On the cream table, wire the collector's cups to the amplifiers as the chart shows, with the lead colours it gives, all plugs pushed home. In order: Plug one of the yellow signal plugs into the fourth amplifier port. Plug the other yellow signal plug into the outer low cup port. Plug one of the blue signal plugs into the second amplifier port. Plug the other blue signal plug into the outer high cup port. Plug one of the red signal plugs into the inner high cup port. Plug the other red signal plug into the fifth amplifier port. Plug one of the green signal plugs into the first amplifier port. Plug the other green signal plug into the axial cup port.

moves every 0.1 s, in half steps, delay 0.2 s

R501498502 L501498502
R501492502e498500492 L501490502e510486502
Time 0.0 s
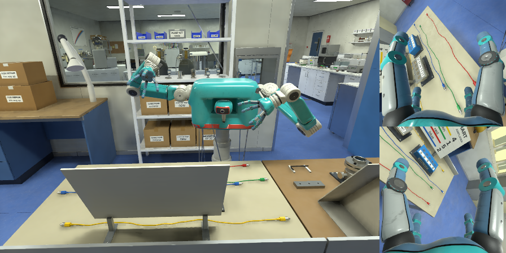C521 R440545505487554417403476499126t500427623i572500623m500572623r428500623e406560590 L564578479415553505503494600126t500573623i573500623m500427623r427500623e654601502

R501476502e498496481 L501476502e521458503
R501462502e497484475 L499464503e526440503
R501458502e497480475 L500458500e522436505
R501466502e498484477 L500464500e518446505
R500480500e499496480 L501480502e515464504
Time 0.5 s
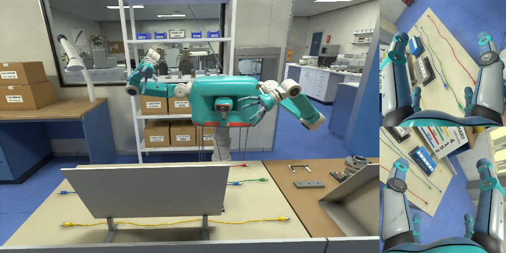C521 R440538505487554417403476499126t500427623i572500623m500572623r428500623e405557585 L564571479415553505502494600126t500573623i573500623m500427623r427500623e659589502

R500494500e500504487 Le510484502
hold
hold
hold
B500500497
B500500491
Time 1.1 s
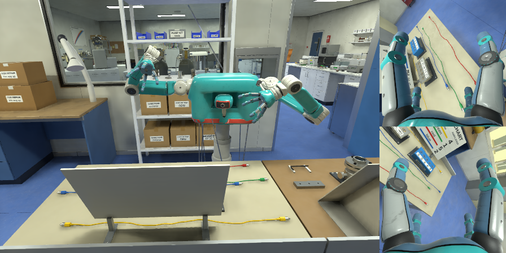C521 R440536505487554417403476499126t500427623i572500623m500572623r428500623e405557582 L564569479415553506503494600126t500573623i573500623m500427623r427500623e661584503

B500500480
R500496504 L499496503 B500500469
L497496504 B500499461
R498498501 B500498454
B500497446
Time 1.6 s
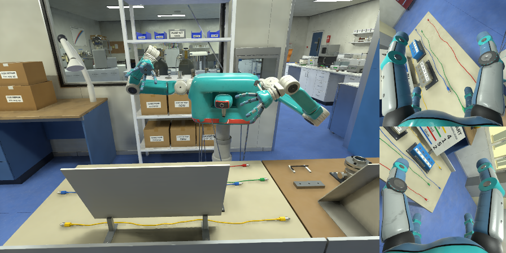C521 R436536513482554418403476506126t500427623i572500623m500572623r428500623e406556594 L558569479416553511509494599126t500573623i573500623m500427623r427500623e655584494

B500495439
B501493434
R499498503 L498498501 B501491429
B501490426
B500488425
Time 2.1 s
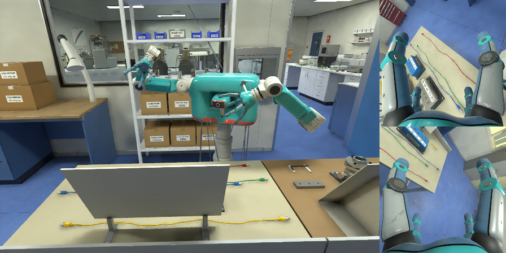C521 R425536540464554424407476527126t500427623i572500623m500572623r428500623e415557628 L537569480420553529531494595126t500573623i573500623m500427623r427500623e633584472

B501485423
B502483420
B503481422
B504480427
B504477435
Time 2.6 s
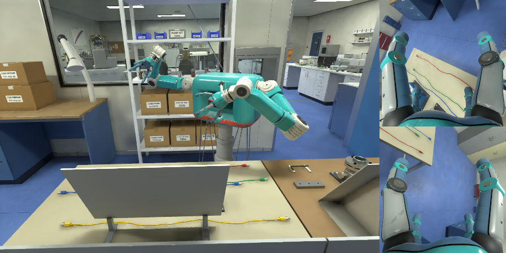C521 R420536580443554438419476553126t500427623i572500623m500572623r428500623e437557667 L509569489433553552557494582126t500573623i573500623m500427623r427500623e599584453

B503474447
B502473447
B502471448
R500498500 B501469457
B501468466
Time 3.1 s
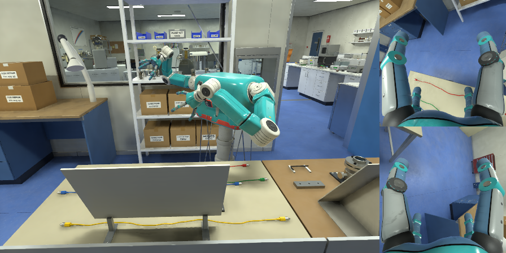C521 R425536613429554455436476572126t500427623i572500623m500572623r428500623e462557691 L487569502448553567577494564126t500573623i573500623m500427623r427500623e565584443

B500467472
R500498500 B500466482
B499465486
R503496501 B499464497
L502498499 B505464500
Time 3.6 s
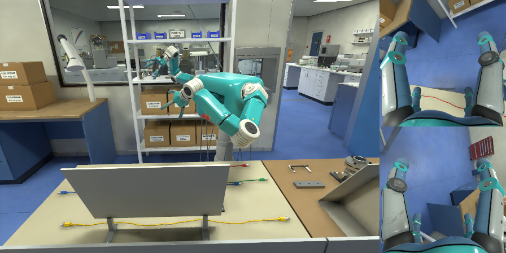C521 R428536627424554464445476580126t500427623i572500623m500572623r428500623e473557698 L477569509457553573584494554126t500573623i573500623m500427623r427500623e550584442

B515464501
R493502499 B527465514
B537466519
L497500493 B545467521
R499498498 B552468522
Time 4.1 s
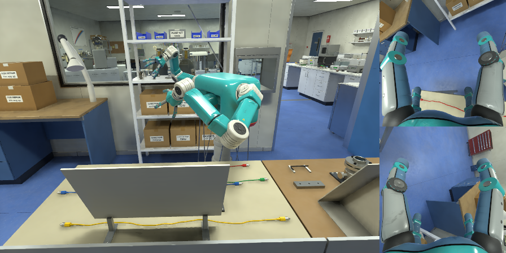C521 R422536627423554467448476582126t500427623i572500623m500572623r428500623e466557696 L466569508460553575586494551126t500573623i573500623m500427623r427500623e534584436

B558469522
B562470522
R496498497 B562471523
B560472523
B558473523
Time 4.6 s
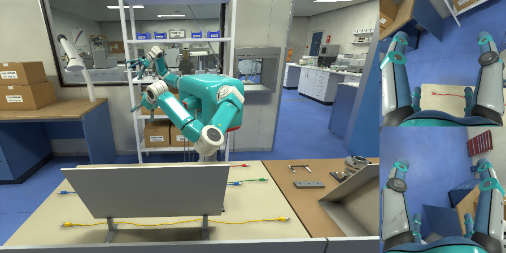C521 R392536613423554467448476582126t500427623i572500623m500572623r428500623e437556681 L436569493460553575586494551126t500573623i573500623m500427623r427500623e505584422

B552474523
B543475523
B534475524
B524476524
B512476524
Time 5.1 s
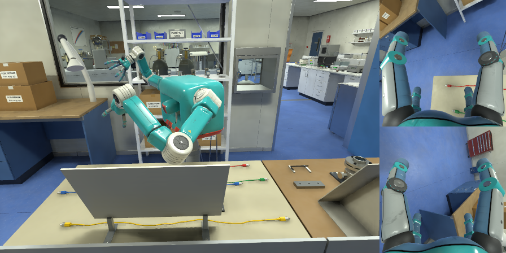C521 R366536600423554467448476582126t500427623i572500623m500572623r428500623e413556670 L410569481460553575586493550126t500573623i573500623m500427623r427500623e481584411

B503476526
B500476527
B500478522
B502478530
B503479541
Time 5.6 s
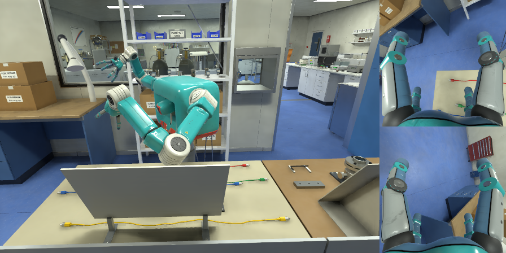C521 R359536592424554463444476579126t500427623i572500623m500572623r428500623e402556664 L409569475456553573583494555126t500573623i573500623m500427623r427500623e484584409

R501498497 L502498499 B504480554
L504498498 B504481560
R499498498500498500500 B505483568
B507484574
L500498500 B508486580
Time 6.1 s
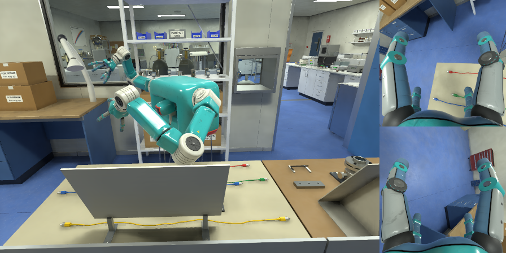C521 R351536573430554453433476570126t500427623i572500623m500572623r428500623e381556649 L417569464446553566575494566126t500573623i573500623m500427623r427500623e502584409

B509488588
L504498498 B510490591
R502498499 B511492592
R502498499 B512495594
B512497595
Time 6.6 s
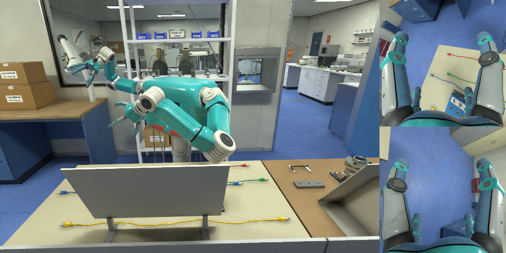C521 R342536535445554436417476550126t500427623i572500623m500572623r428500623e352556616 L434569447431553550555494583126t500573623i573500623m500427623r427500623e532584417

B513499593
B514502587
B514504585
B514506580
B513508572
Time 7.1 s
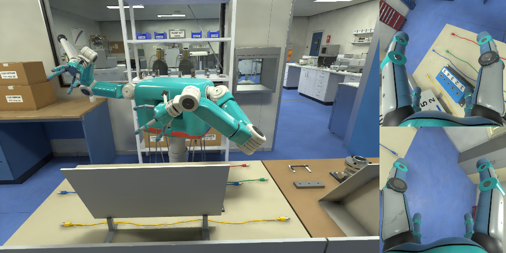C521 R346536488468554422405476522126t500427623i572500623m500572623r428500623e329556567 L460569433419553526527494596126t500573623i573500623m500427623r427500623e563584435

B512510561
B511512550
L500498500 B509514541
R499498503 B507516532
B506517526
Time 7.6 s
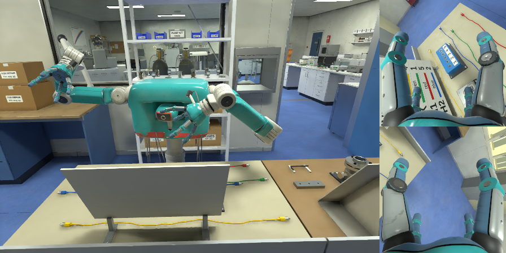C521 R360536448491554416403476495126t500427623i572500623m500572623r428500623e323556522 L486569427415553503499494600126t500573623i573500623m500427623r427500623e583584455

B504519519
R499498503 L500498500 B502520511
R497496508 B500520509
hold
L499496503
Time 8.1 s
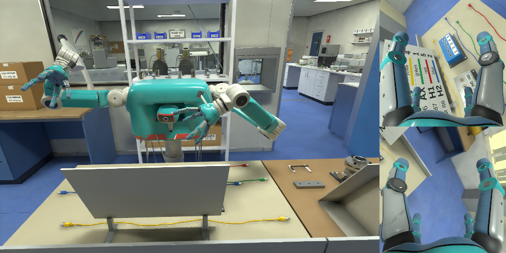C521 R367536434498554416404476486126t500427623i572500623m500572623r428500623e323557507 L494569424415553495490493599126t500573623i573500623m500427623r427500623e587584461

R500498500500502500500
hold
hold
hold
hold
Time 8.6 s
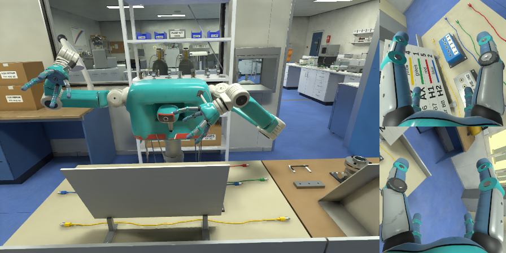C521 R367536435498554416404476487126t500427623i572500623m500572623r428500623e323556507 L494569425415553495490494599126t500573623i573500623m500427623r427500623e587584461

hold
hold
R507508492502496504500t500505500i495500500m500495500r505500500 L504498500501496497500t500495500i495500500m500505500r505500500 B500500500
R515522481504492509500t500512500i488500500m500488500r512500500 L510500497502490495500t500488500i488500500m500512500r512500500
R525540468507486514500 L520504495505482491500t500488500i488500500m500512500r512500500
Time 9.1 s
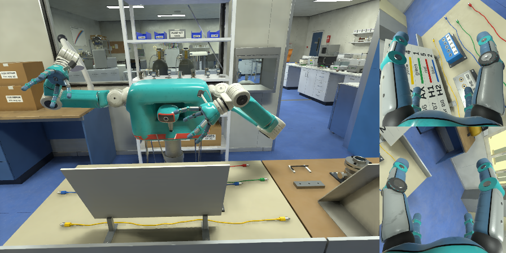C521 R368536434498554416404476486126t500428623i572500623m500572623r428500623e323556507 L494569425415553494489493599126t500573623i573500623m500427623r427500623e588584462

R530556457510478520500t500510499i490500499m500490499r510500499 L527506491507476488500t500490500i489500500m500511500r511500500
R529568455510474522500t500507499i490500499m500490499r510500499 L531508490506472486500t500493500i489500500m500511500r511500500
R526572458510472520500t500506500i489500500m500489500r511500500 L531508490506468486500t500495500i489500500m500511500r511500500
R524570462508470521500t500505500i488500500m500488500r512500500 L529508491506468490500t500495500i489500500m500511500r511500500
R521566465508470521500t500505500i487500500m500487500r513500500 L529508491505466493500t500495500i489500500m500511500r511500500
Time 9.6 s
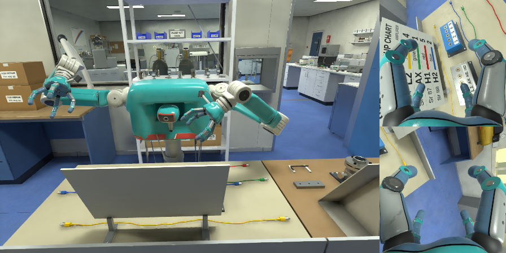C521 R375552424504562421413463466099t500443623i556500623m500556623r444500623e323552507 L501571423424562480468491594099t500557624i556500624m500444624r444500624e593578465

R517560467508470521500t500507500i488500500m500488500r512500500e504470498 L529510491505466493500t500493500i489500500m500511500r511500500
R513558472510470520500t500508500i488500500m500488500r512500500e506472490 L529510491505466496500t500492500i488500500m500512500r512500500
R512556474510468520500t500509500i488500500m500488500r512500500e503506474 L526510490505466497500t500491500i488500500m500512500r512500500
R512552474509468518500t500509500i488500500m500488500r512500500e503532461 L526512490504466498500t500491500i488500500m500512500r512500500
R513550476511468517500t500511500i489500500m500489500r511500500 L526510490502466499500t500491500i488500500m500512500r512500500
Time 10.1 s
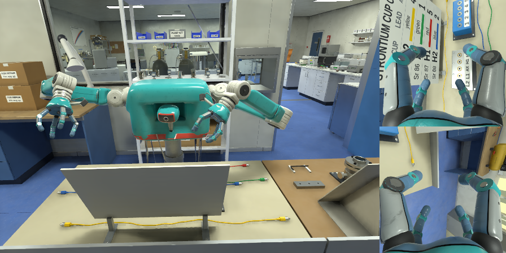C521 R379571415513570430436452441073t500452623i539500623m500539623r461500623e324548503 L510575419438568461438489578074t500548624i540500624m500460624r460500624e598575469

R512548479509468518500t500512500i495500500m500495500r505500500 L527510491504464503500t500488500i494500500m500506500r506500500
R510544480509468518500t500512500i496500500m500496500r504500500 L525510492504464505500t500487500i495500500m500505500r505500500
R508542480509468518500t500503500i495500499m500495499r505500499 L525512492503466505500t500495499i497500499m500503499r503500499
R508540480509468518500t500512496i479500492m500479492r521500492 L524512490503466505500t500492497i485500495m500515495r515500495
R507538483509468518500t500503500i498500500m500498500r502500500 L524510490503466505500t500496500i499500500m500501500r501500500
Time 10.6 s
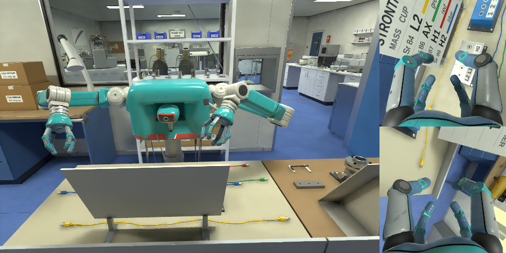C521 R382585409520579442466450421045t500469623i528500623m500528623r472500623e326559492 L517578415453569445416485553046t500531624i528500624m500472624r472500624e601575472

R507536483509468518500t500513496i486500494m500486494r514500494 L525510492503466507500t500491498i490500497m500510497r510500497
R506534486509468518500t500499502i510500504m500510504r490500504 L525512492502466508500t500485495i484500492m500516492r516500492
R506532486509468518500 L524512490503466510500t500501501i505500501m500495501r495500501
R506530486509468518500 L522512491503468512500t500505502
R506530486508468516500 L522512491503468510500
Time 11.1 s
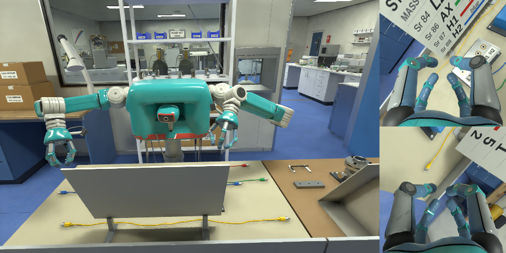C521 R384596404522587456500455411027t500477621i518500621m500518621r482500621e330566482 L524582412468568434405477523018t500519620i513500618m500487618r487500618e602577474

R505528487508468516500i502500500m500502500r498500500 L524510490503466510500
R505528487508468516500 L525510492503466512500
R506526488508468516500 L525512492503466512500
R506524488507468519500 L522512491503468510500
R504522489507468519500 L522512491503468510500
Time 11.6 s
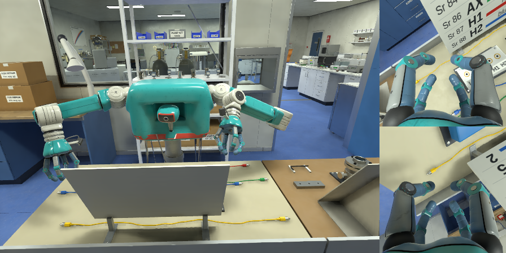C521 R385605400520593470535465413039t500474623i526500623m500526623r474500623e336569473 L531586409483567428406466491039t500526623i526500623m500474623r474500623e601581474

R504522489507470519500 L522512491503466512500
R506520490507470519500 L522512491503466512500
R505520491508470521500 L522514491503468512500
R505518491508470521500 L524514490503468512500
R505516493510470520500 L524512490503468512500
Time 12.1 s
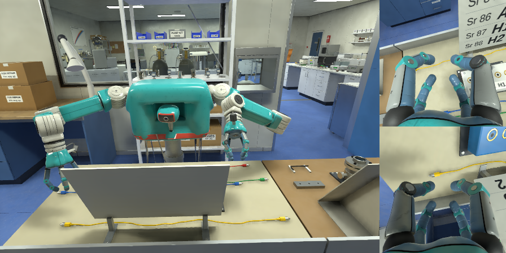C521 R386612397510598482564480426039t500474623i526500623m500526623r474500623e343571465 L538590406498569427418457462039t500527623i526500623m500474623r474500623e598585473

R503514492514472520500 L522512491503468512500
R503514492517474521500 L522514491503466510500e497492493
R505514493515476522500 L524514490503466510500e503478492
R505512493515474522500 L524514490504466509500e502478490
R504512494516472519500 L522514491504466509500e499482489
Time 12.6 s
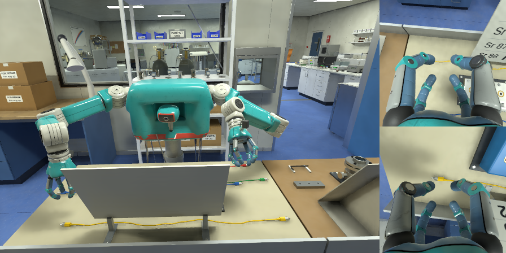C521 R387618395494600496584502446039t500474623i526500623m500526623r474500623e352570456 L545595403513572431439451437039t500527623i526500623m500474623r474500623e597584471

R505514491514470515500 L524514490504466509500e497482488
R504516494513468514500 L524516490503466507500e497482488
R504512494511466513500 L524516490503466507500e497480488
R504512494510466511500 L524516490503466505500e494482487
R504514494512466510500 L524518490504466505500e490484485
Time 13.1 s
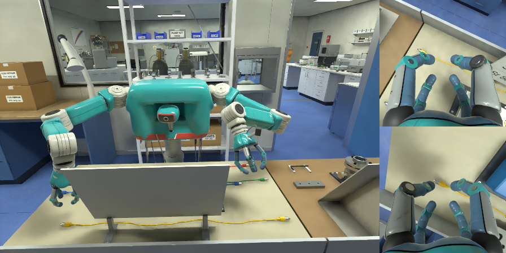C521 R388623393479598506594522473039t500474623i526500623m500526623r474500623e361570449 L552600400528576441467450420039t500527623i526500623m500474623r474500623e596579468

R502514495512468512500 L522520490504466505500e489484483
R504512494511468513500 L524522490504466503500e490484485
R504508494511468513500 L524520490503466501500e488486484
R503508496511468513500 L524522490503466501500e485488483
R503510496511468514500 L523526489504466498500e481488480
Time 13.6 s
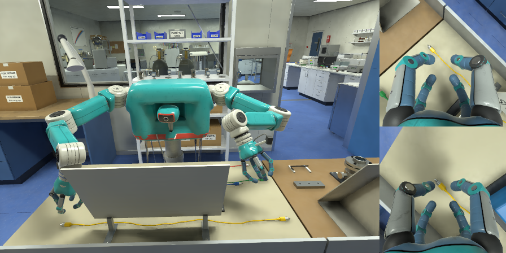C521 R388627391466594507594533507039t500474623i526500623m500526623r474500623e367570446 L559606396542579456498452412039t500527623i526500623m500474623r474500623e593575463

R502508495511468514500 L523528489503466496500e479490479
R503508496511468514500 L526530490502466495500e475492476
R504506498512468516500 L526532490501466493500e473496477
R503506496513470518500 L527536487503466492500e467496474
R503504496513470518500 L527540487502466490500e465494475
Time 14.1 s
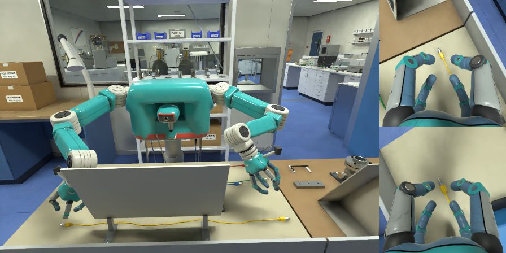C521 R389630389452588505581542540039t500474623i526500623m500526623r474500623e373570443 L567615393556579475525454415039t500527623i526500623m500474623r474500623e587572458

R502504499513470518500 L526544490500468487500e460496473
R502504499513472518500 L524546490500470487500e456500473
R501502497512476516500 L523544489498474487500e456510477
R501500497509482514500 L520536490499480489500
R503500501504488509500 L513524496498488492500
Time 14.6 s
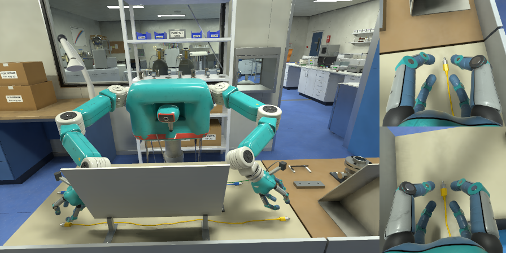C521 R389632388437578501559547566039t500474623i526500623m500526623r474500623e379570441 L574627390570572495545451425039t500527623i526500623m500474623r474500623e576572450

R501500502502494504500 L504510500498494496500
L501500502
L501498502500500500500
hold
hold
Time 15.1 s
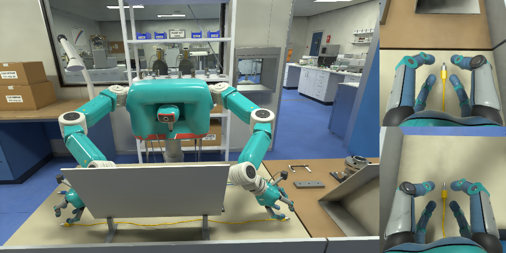C521 R389632387433574498551547572039t500474623i526500623m500526623r474500623e380571441 L577632389573568501549448430039t500527623i526500623m500474623r474500623e572575449

L499496503
R500494504
hold
hold
R499496503
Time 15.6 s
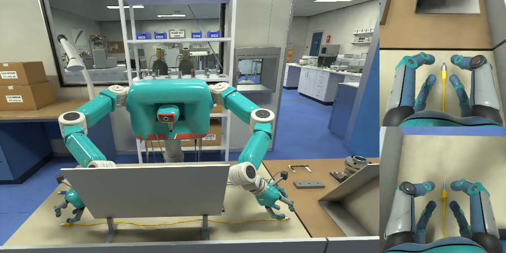C521 R389632388433574498551547572039t500474623i526500623m500526623r474500623e380570441 L577632389573568501549448430039t500527623i526500623m500474623r474500623e572575449

hold
hold
R496506502501498502500 L500502500
R493516503 L500508500
R488528503500498504500 L498516501500502500500
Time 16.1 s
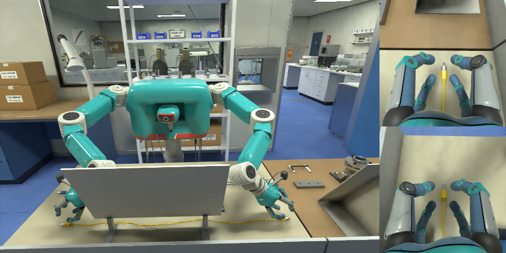C521 R389632388433574498551547572039t500474623i526500623m500526623r474500623e380571441 L577632389573568501549448430039t500527623i526500623m500474623r474500623e572575449

R486532503498496505500 L497518499
R490528503 L499518498500502500500
R495522503501498502500 L500516500
R499514503 L501514502
R499508503 L501510502
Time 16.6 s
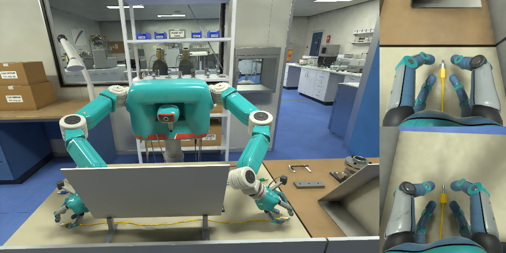C521 R386640388431572497547549573039t500474623i526500623m500526623r474500623e380575442 L576637388573568500548448429039t500527623i526500623m500474623r474500623e570578449

hold
hold
hold
hold
hold
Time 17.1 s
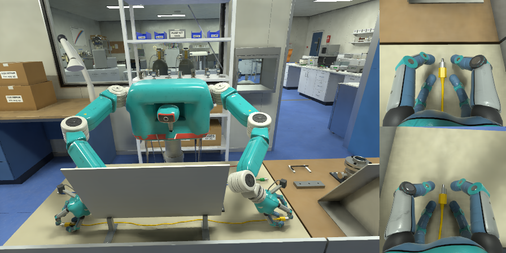C521 R386642388430572497547549574039t500474623i526500623m500526623r474500623e381576442 L576639388573568500548448429039t500527623i526500623m500474623r474500623e569579449

L500494504
hold
hold
hold
R500500500t500505500i495500500m500495500r505500500 L500500500t500495500i496500500m500504500r504500500
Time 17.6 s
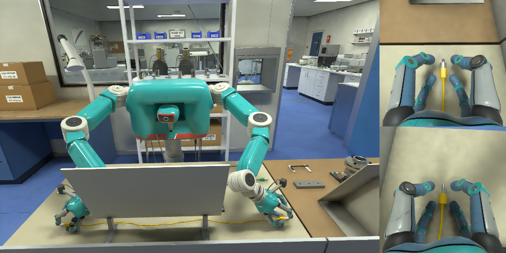C521 R386642388431572497547549574039t500474623i526500623m500526623r474500623e381576442 L577639388573568500548448429039t500527623i526500623m500474623r474500623e570578449

R500502500 L499502498
R501504502t500505500i495500500m500495500r505500500 L500504500i496500500m500504500r504500500
R499506503t500505500i495500500m500495500r505500500 L499506503t500495500i496500500m500504500r504500500
R499508503t500505500i495500500m500495500r505500500 L499506503t500496500i496500500m500504500r504500500
R499508503t500505500i495500500m500496500r504500500 L501508502t500495500i496500500m500504500r504500500
